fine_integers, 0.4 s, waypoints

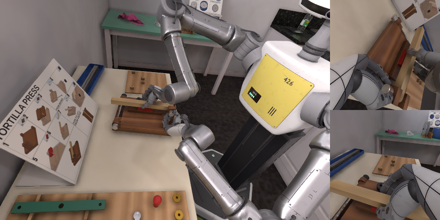R 559 -242 114, 48 -19 -86, -34 -94 2, 32, tips 15 27 134, 25 75 135, 7 75 136, -11 46 61. L 449 -148 106, -32 -94 -9, -63 14 77, 17, tips 16 -35 134, 26 -68 135, 6 -68 135, -12 -47 60. Base. Camera 751 352 663, -34 -65 -68, -93 33 15
55915,-24235,11352,28830,-5000,7962,3173,1469,2701,13413,2525,7527,13537,701,7461,13576,-1067,4613,6129,44910,-14783,10632,14563,-8183,2746,1671,1596,-3468,13397,2552,-6763,13501,644,-6756,13502,-1154,-4697,6027,0,0,0

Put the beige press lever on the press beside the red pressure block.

55872,-24223,11564,28830,-4999,7965,3999,1431,2181,13411,2527,7897,13541,700,7883,13581,-1065,4363,7054,44883,-14850,10567,14581,-8185,2738,177,1697,-5577,12694,2352,-5863,13201,636,-5555,13003,-1158,-4704,6028,1,-3,-4
